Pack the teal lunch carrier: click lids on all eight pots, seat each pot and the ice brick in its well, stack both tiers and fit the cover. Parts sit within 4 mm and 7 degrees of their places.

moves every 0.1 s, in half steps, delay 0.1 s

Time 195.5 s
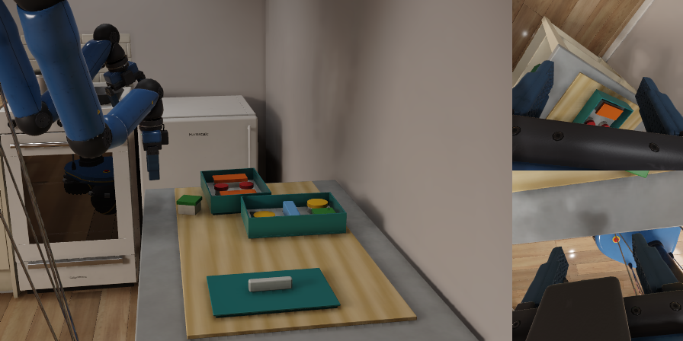C516 R428628683500600500519500402076e403582608 L408590741525593526576464555094e348586681

B520528436
B521530431
B522531429
B522529430
B520527435
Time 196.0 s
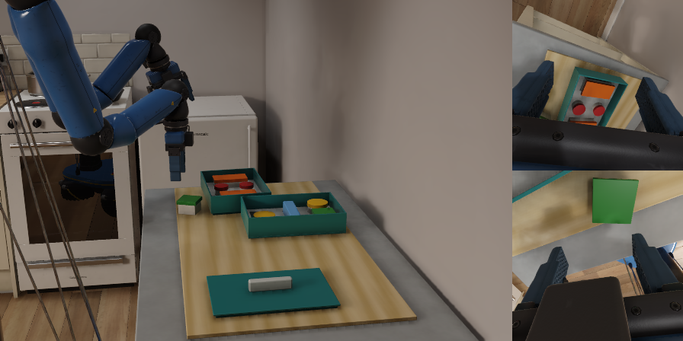C516 R446628680500600500493500400076e403582613 L442591741531593518587464534094e367586697

B517525443
B514521452
B511515464
B506509478
hold
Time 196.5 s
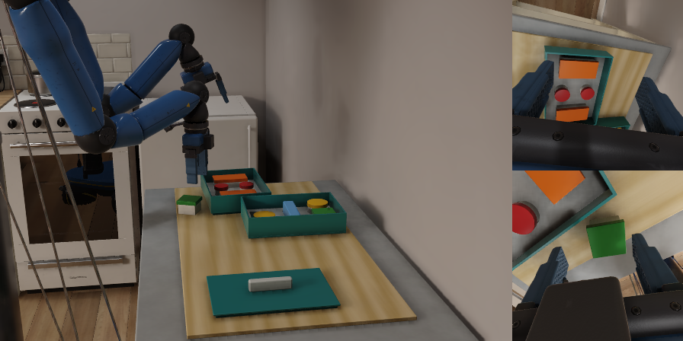C516 R458629675500600499475499403076e404582617 L466591736534593512592465517094e386586706

hold
hold
hold
hold
hold
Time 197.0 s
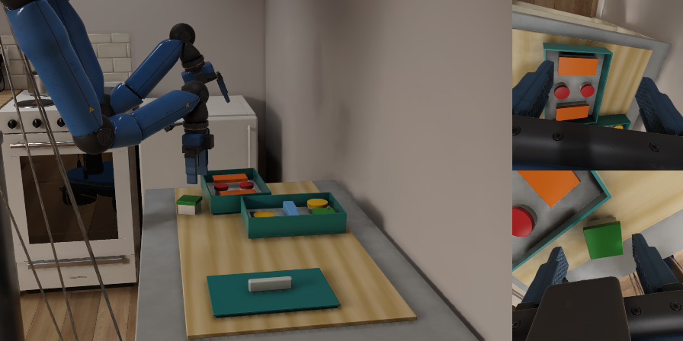C516 R458628674500600500474500403076e403582617 L466590734534593512592464517094e387586707

hold
hold
hold
R488502497
R478510494
